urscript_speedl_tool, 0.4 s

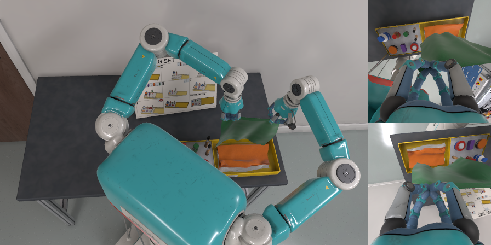R 422 996 580, -14 99 -1, -70 -9 71, 2, tips 0 -8 119, 8 0 119, 0 7 119, -7 0 118. L 251 995 585, 14 99 -5, 72 -7 69, 3, tips 0 9 120, 9 0 120, 0 -7 119, -6 0 119. Base. Camera 2167, 7 87 48, 100 -8 0

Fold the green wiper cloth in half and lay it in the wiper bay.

speedl(in_tool([-0.038, -0.085, 0.003, 0.01, 0.01, -0.20]), a=5) # right
rq_move(255) # right
set_thumb([0.000, 0.000, 0.000]) # right
set_index([0.000, 0.000, 0.000]) # right
set_middle([0.000, 0.000, 0.000]) # right
set_ring([0.000, 0.000, 0.000]) # right
speedl(in_tool([-0.103, 0.014, 0.023, 0.02, -0.02, -0.21]), a=5) # left
rq_move(255) # left
set_thumb([0.000, 0.000, 0.000]) # left
set_index([0.000, 0.000, 0.000]) # left
set_middle([0.000, 0.003, 0.000]) # left
set_ring([0.000, 0.000, 0.000]) # left
set_base([0.000, 0.000, 0.000])
